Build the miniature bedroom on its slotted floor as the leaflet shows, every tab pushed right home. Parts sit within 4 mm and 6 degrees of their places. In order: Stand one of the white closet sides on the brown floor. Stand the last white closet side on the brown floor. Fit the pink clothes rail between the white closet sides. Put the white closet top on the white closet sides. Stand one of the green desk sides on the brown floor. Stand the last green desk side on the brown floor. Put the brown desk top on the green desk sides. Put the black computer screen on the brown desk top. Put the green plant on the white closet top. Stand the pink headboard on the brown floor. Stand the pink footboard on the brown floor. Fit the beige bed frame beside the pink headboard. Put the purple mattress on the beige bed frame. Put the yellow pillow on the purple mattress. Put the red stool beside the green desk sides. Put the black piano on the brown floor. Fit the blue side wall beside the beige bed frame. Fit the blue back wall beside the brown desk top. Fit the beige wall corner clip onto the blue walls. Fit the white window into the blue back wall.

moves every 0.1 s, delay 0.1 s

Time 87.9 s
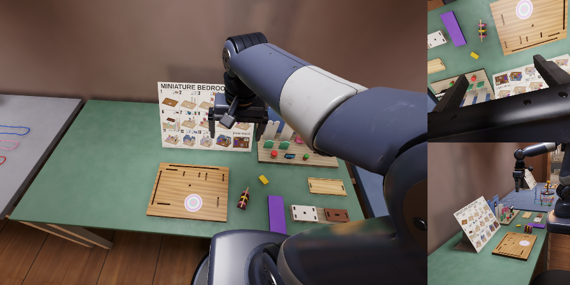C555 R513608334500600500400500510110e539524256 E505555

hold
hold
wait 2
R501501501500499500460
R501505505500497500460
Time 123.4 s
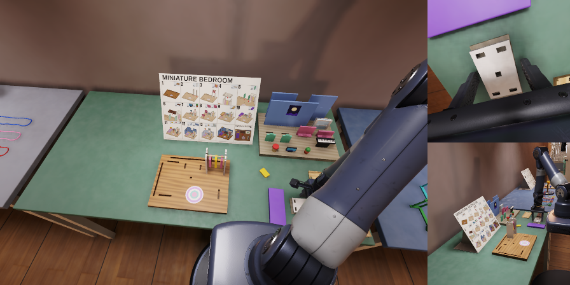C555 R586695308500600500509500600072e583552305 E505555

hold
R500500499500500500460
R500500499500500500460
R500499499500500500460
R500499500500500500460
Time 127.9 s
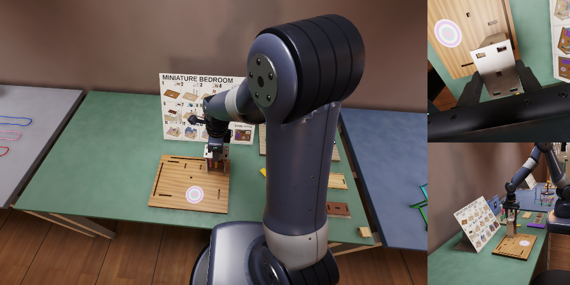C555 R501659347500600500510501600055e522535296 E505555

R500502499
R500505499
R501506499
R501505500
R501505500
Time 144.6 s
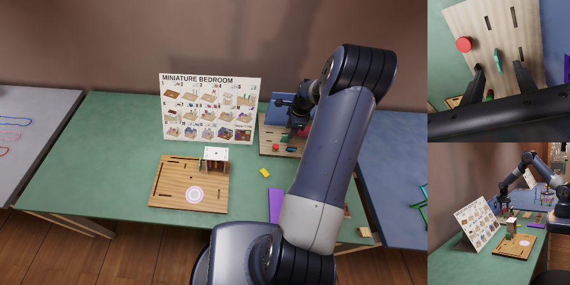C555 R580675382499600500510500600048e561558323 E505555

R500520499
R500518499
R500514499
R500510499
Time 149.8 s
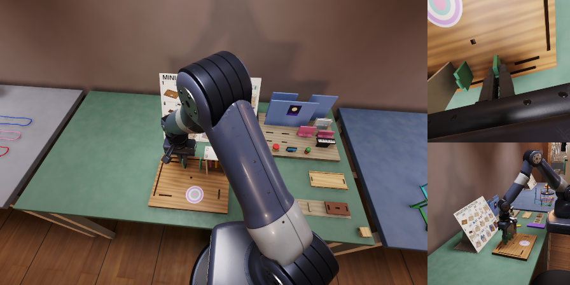C555 R468681350500600500401500511005e499554309 E505555

hold
R501499500
hold
R502499500
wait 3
R501502500
R501505500
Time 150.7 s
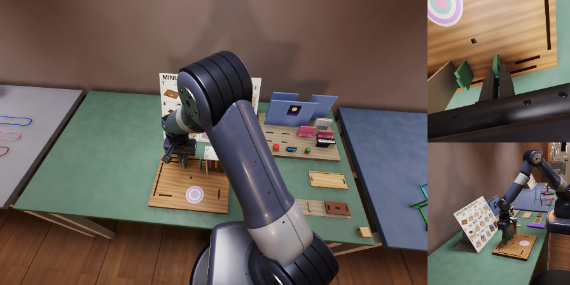C555 R468681350500600500401500511005e499554310 E505555

R501506499
R501506499
R501506499
R501506500
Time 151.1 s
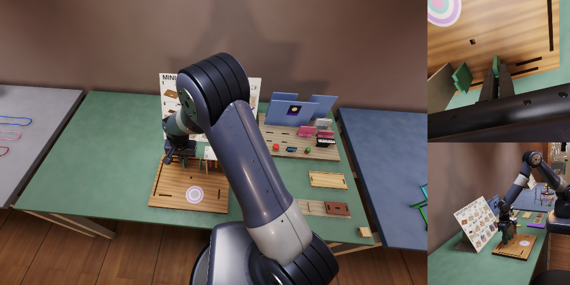C555 R468684350500600499401500511005e498556311 E505555

R501506499
R501505499
R501503499
hold
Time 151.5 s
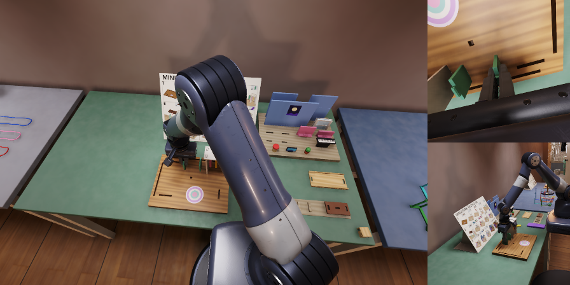C555 R468686350500600500401500511005e497557312 E505555

hold
R501501499500500500540
R501500499500500500540
R501499499500500500540
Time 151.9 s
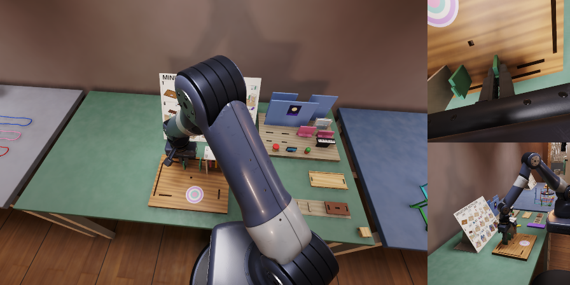C555 R468686350500600499401500511013e497557312 E505555

R501497500500500500540
R501496500500500500535
R501495500
R501489499
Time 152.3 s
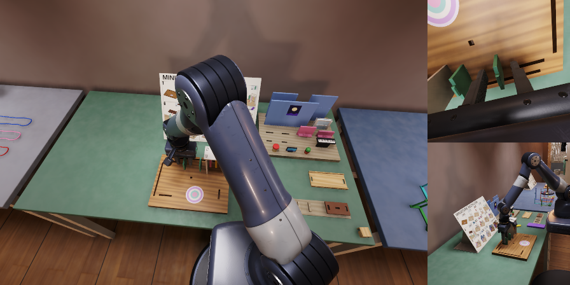C555 R468685350500600499401500511049e498556311 E505555

R501480499
R501464499
R502452498
R508446496500502500500
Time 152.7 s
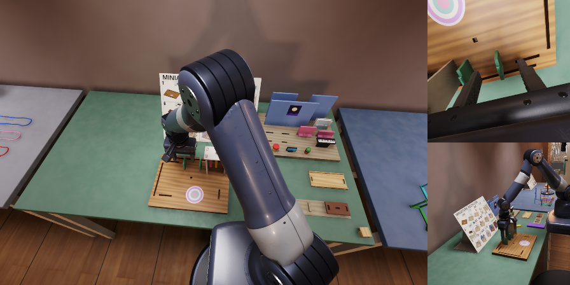C555 R468673350500600499401500511062e503548305 E505555

R515448493500505500500
R525456489500508500500
R535465484500511500500
R545476479499514500500
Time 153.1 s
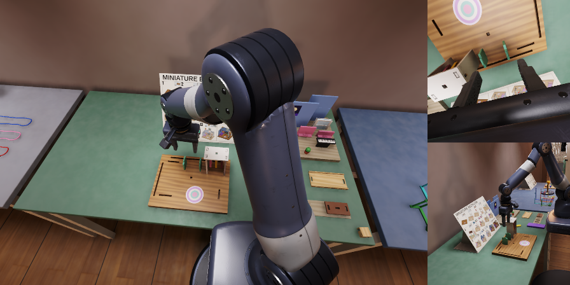C555 R476652347499600500402499520062e515535293 E505555

R553484476499516500500
R557492475500518500500
R558497474500518499500
R558502475500518499500
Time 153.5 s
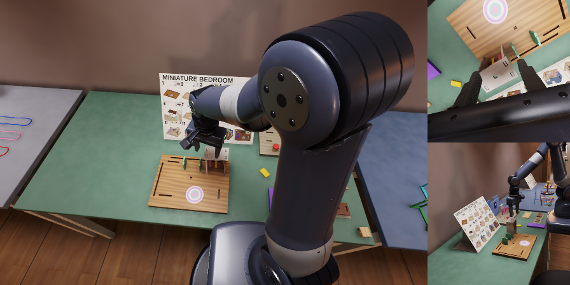C555 R499646336499600500410499544062e528528280 E505555

R558506476500518499500
R559510477500518499500
R558512478500518499500
R557513480500517499500
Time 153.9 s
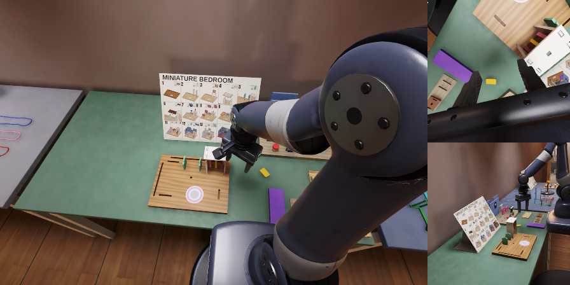C555 R524649326499600500425499566062e537525272 E505555

R558515481500517499500
R559517481500517499500
R558518482500517499500
R557520484499517499500
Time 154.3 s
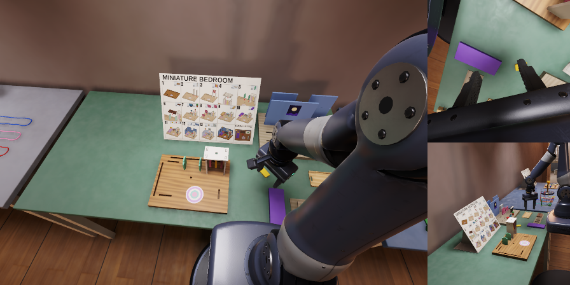C555 R549656318499600500445499583062e543526274 E505555

R558521485499517499500
R558523486500517499500
R558524487500516499500
R558526489500516499500
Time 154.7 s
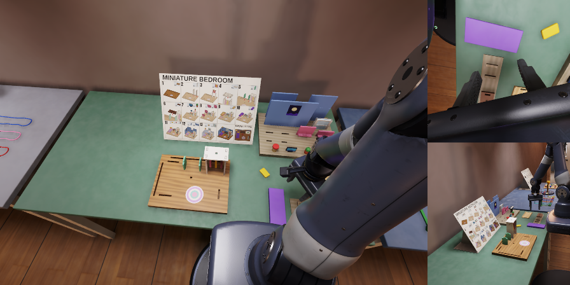C555 R574666311498600500468499595062e559530283 E505555

R557527491500516499500
R557528493499516499500
R556529494499515498500
R551529496500514498500
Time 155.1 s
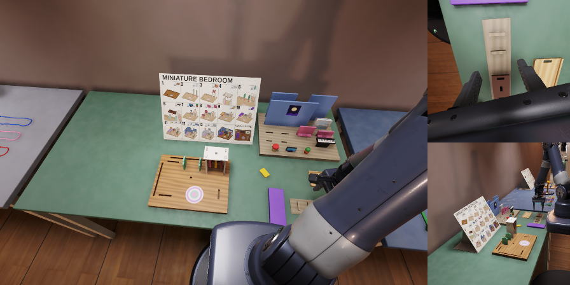C555 R598677307498600500492500600062e580540289 E505555

R543527497500512499500
R531522498500509499500
R520516499500505499500
R510509500500502499500
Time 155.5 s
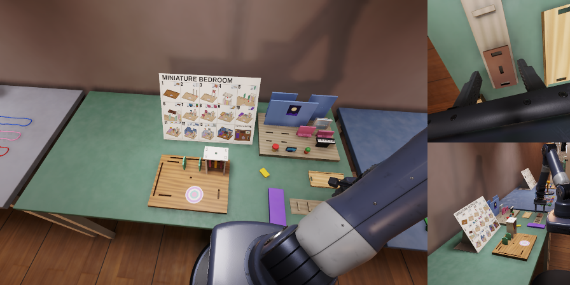C555 R614688306499600500508500600062e592549290 E505555

hold
hold
hold
hold
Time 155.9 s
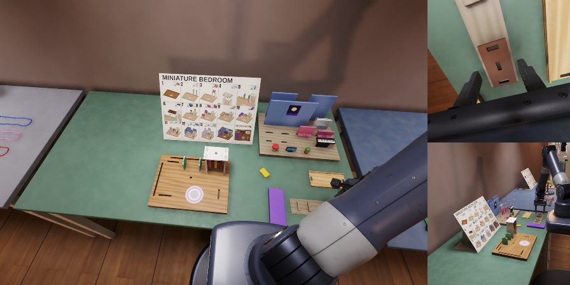C555 R616689306500600500509500600062e593550291 E505555

hold
R499500500
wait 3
R499506499
R499513500
R499513500
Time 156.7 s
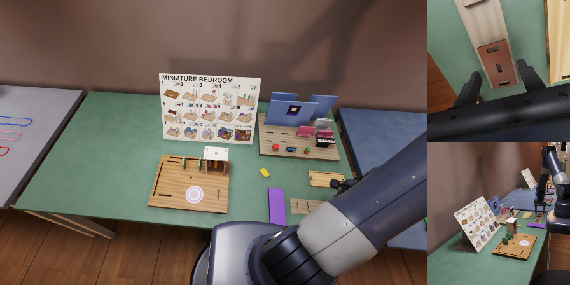C555 R616692306500600500509500600062e595552292 E505555

R499510500
R499505500
hold
hold
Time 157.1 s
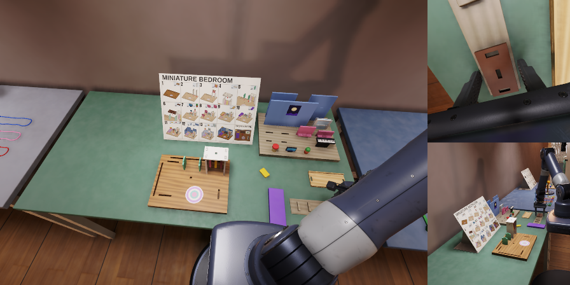C555 R615695306500600500509500600062e596555293 E505555

R499500499500500500460
R499500499500500500460
R500500500500500500460
R500500500500500500460
R500498500500500500490
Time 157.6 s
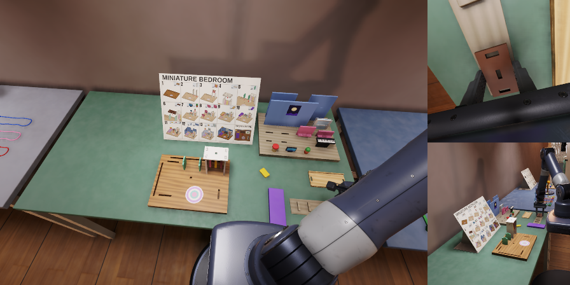C555 R615695306500600500509500600045e596555293 E505555

R500491500500500500490
R499483499500500500490
R499475499
R500473499
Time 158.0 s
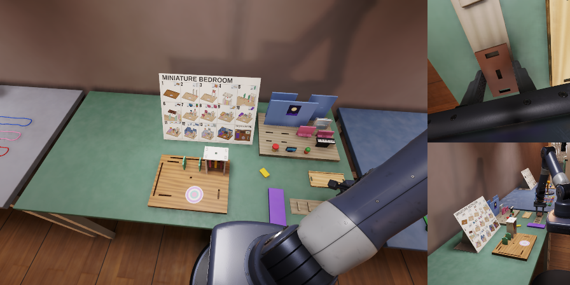C555 R615690306500600500509500600045e592549290 E505555

R500482500
R499494500
hold
hold
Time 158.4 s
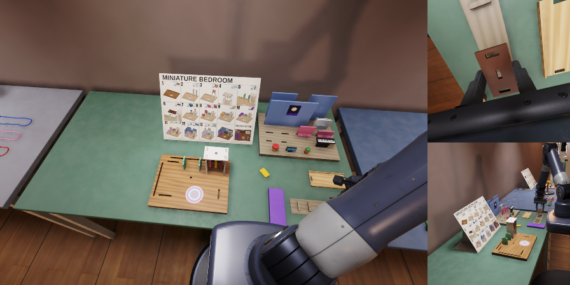C555 R615684306500600500509500600045e589546288 E505555

R492493500
R481485500
R466476500
R454471500
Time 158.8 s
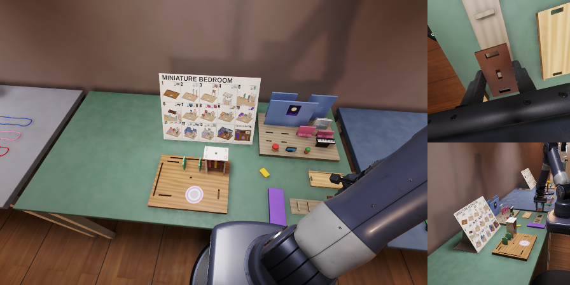C555 R607678306500600500509500600045e581541287 E505555

R447468500
R446469500
R445470502
R445471505
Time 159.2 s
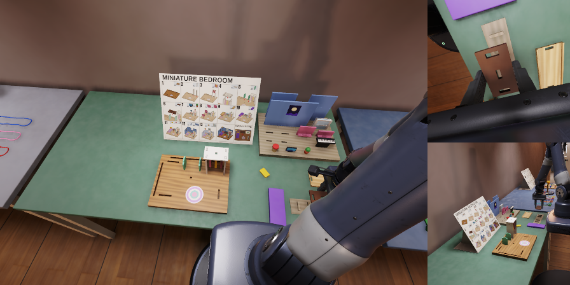C555 R584664307500600500509500600045e560529279 E505555

R445471507500501501500
R445472508
R445473510
R445474513
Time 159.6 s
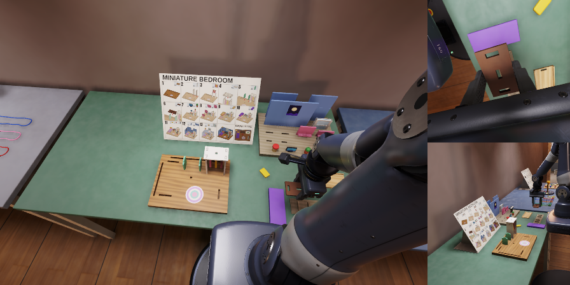C555 R557650311501600500510500599045e542524264 E505555

R445475516
R445477518
R444478520
R445479522
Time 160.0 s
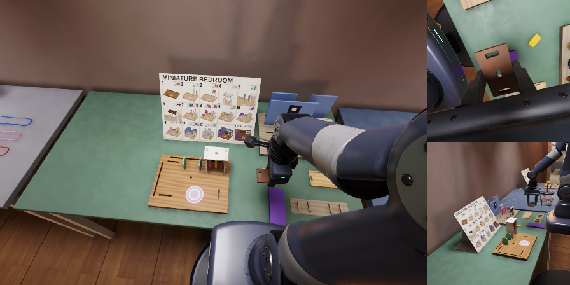C555 R536641318501600500510500600045e539524257 E505555

R445481524
R444484526
R444487528
R445491530
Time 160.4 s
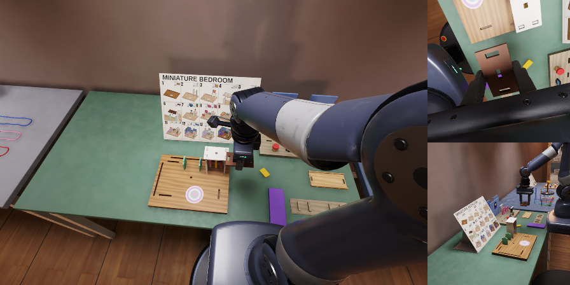C555 R511634328500600500510500600045e536524265 E505555

R445496532
R447502533
R451512533
R456522531
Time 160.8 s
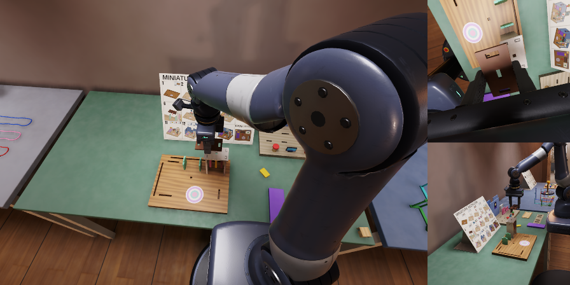C555 R489636342500600499510501600045e524529282 E505555

R464533525
R473543519
R483553511
R491557505
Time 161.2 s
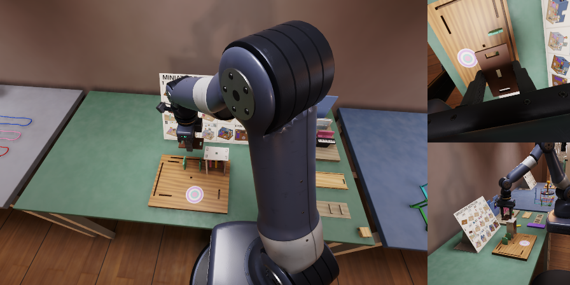C555 R477654350500600499510501600045e512539297 E505555

R497552501
R500543499
R501530499
R500519499
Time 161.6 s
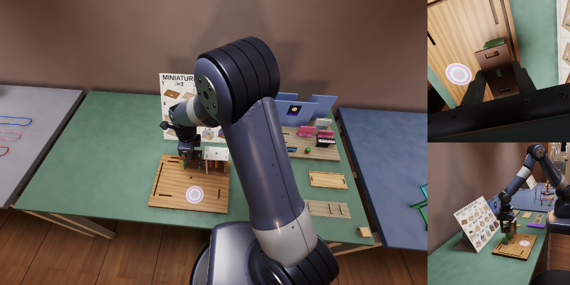C555 R476673350500600499510501600045e505547306 E505555

R501512499
R501509499
hold
hold
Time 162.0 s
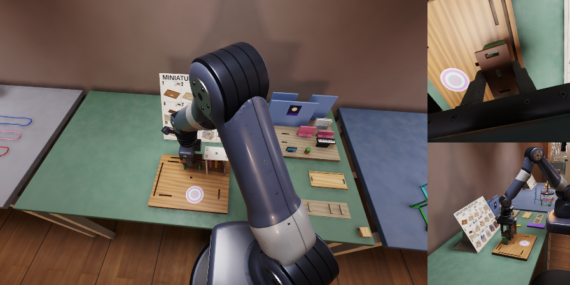C555 R475677350500600500510500600045e504550308 E505555

R501499499
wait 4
R502499499
hold
hold
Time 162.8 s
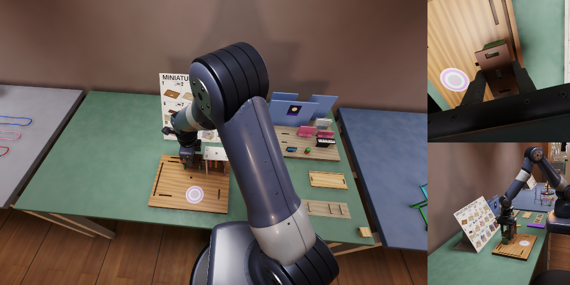C555 R476677350500600500510500600045e504549308 E505555

hold
R501502499
R501505499
R500506500
R500506500
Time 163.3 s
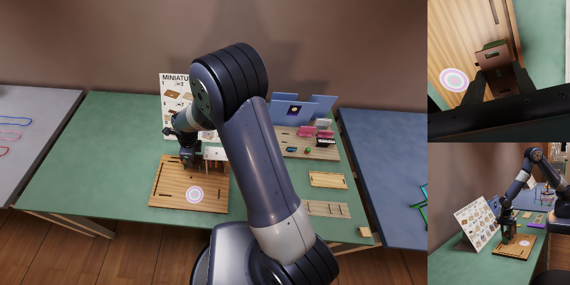C555 R476679350500600500510500599045e503550309 E505555

R501506499
R501504499
R501502499
hold
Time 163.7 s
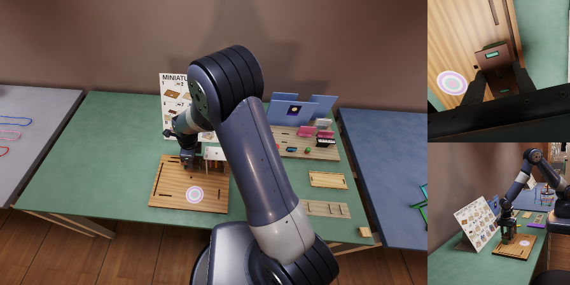C555 R476681350500600500510500600045e503552310 E505555

hold
R501501499500500500510
R501500499500500500509
hold
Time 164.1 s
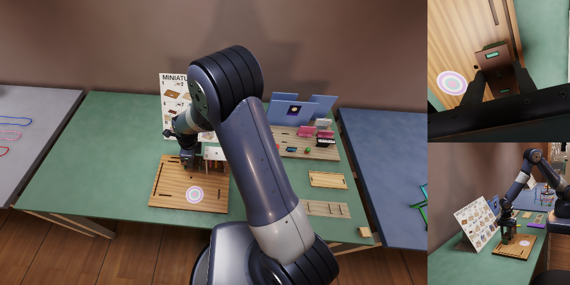C555 R476681350500600500510500599054e503552310 E505555

R501498500
R501496500
R501493500
R501485499
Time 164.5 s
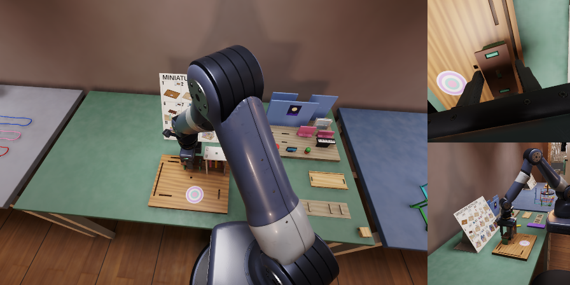C555 R476680350500600500510500600054e503551309 E505555

R502476499
R504462499
R509452500
R519454502
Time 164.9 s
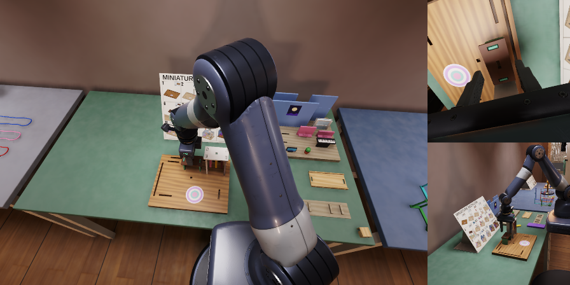C555 R477667350500600500510500600054e509542302 E505555

R529462504
R541472506
R552481507
R558491509
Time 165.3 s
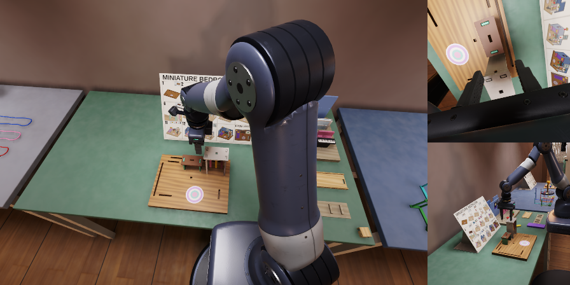C555 R491652352499600500510500600054e521535296 E505555

R561498509
R561504510
R561509510
R561513510
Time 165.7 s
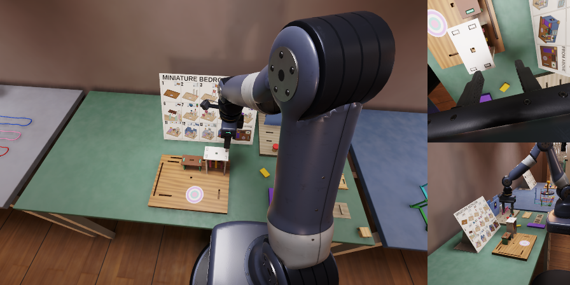C555 R520652357499600500510500600054e532534297 E505555

R560515510
R559518510
R558521510
R557522510
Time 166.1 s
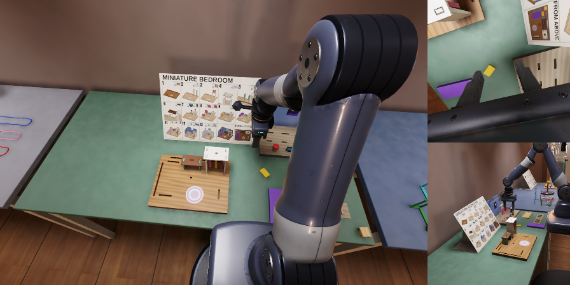C555 R543659361499600500510501599054e543538305 E505555

R557524511
R556526511
R554528510
R548527509
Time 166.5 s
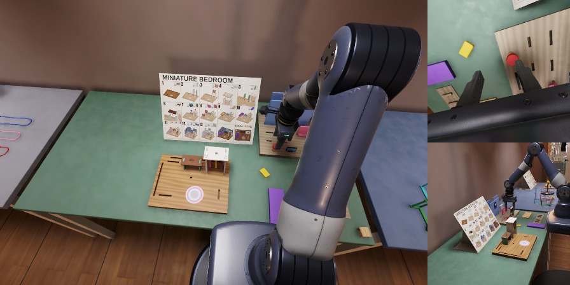C555 R567670365499600500510500599054e556547314 E505555

R540524508
R529520506
R518516504
R508508501
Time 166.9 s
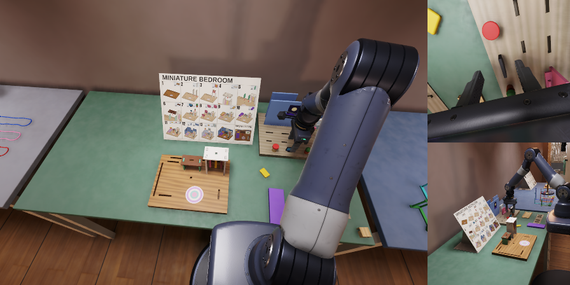C555 R583680368499600500510500600054e564555319 E505555

R503502500
hold
hold
R499500499
hold
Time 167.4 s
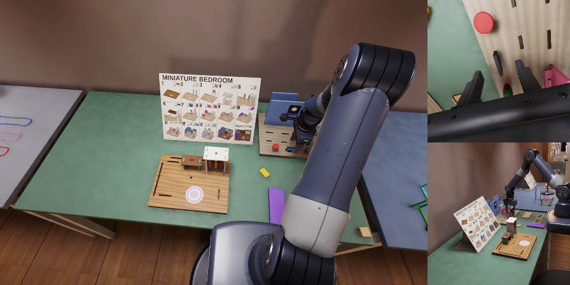C555 R584681369500600500510500600054e565555320 E505555

R500503499500500500463
R500510499
R500514499
R499515499
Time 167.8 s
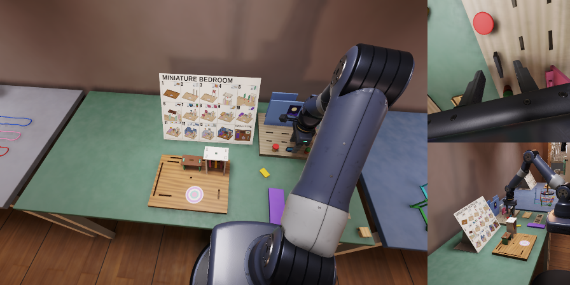C555 R584685369500600500510500600036e566558322 E505555

R499513500
R500510499
R500506499
hold
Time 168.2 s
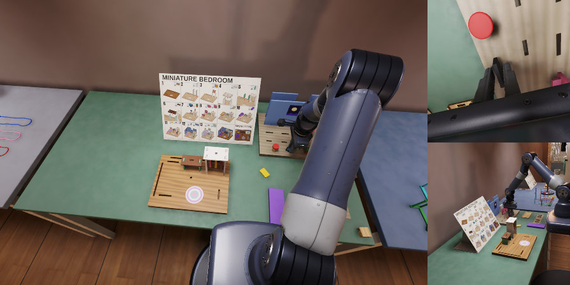C555 R584689369500600500510500600017e566561324 E505555

hold
hold
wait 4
R500499499500500500483
hold
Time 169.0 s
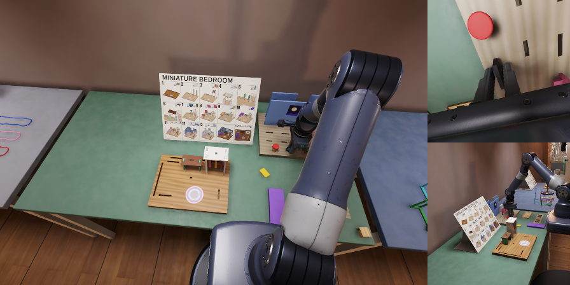C555 R584690369500600500510500600015e566561324 E505555

hold
hold
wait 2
R500498499
R500494499
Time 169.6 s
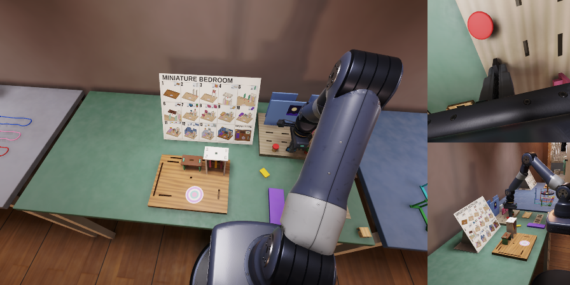C555 R584689369500600500510500600005e566561324 E505555

R500490499
R500487499
R500489499
hold
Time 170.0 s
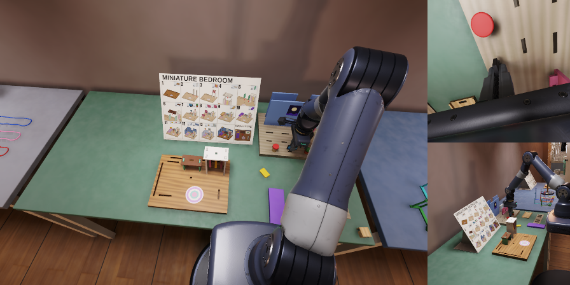C555 R584685369500600500510500600005e565558322 E505555

hold
R500499500
hold
R497494499
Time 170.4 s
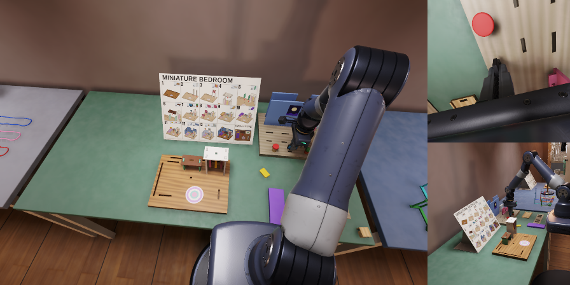C555 R584685369500600500510500600005e565558321 E505555

R492485497
R483473493
R472463489
R464459486
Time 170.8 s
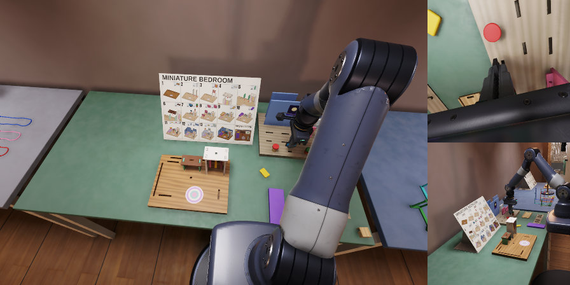C555 R576674366500600500510500600005e559549315 E505555

R459458484
R456459483
R455462484
R452465484
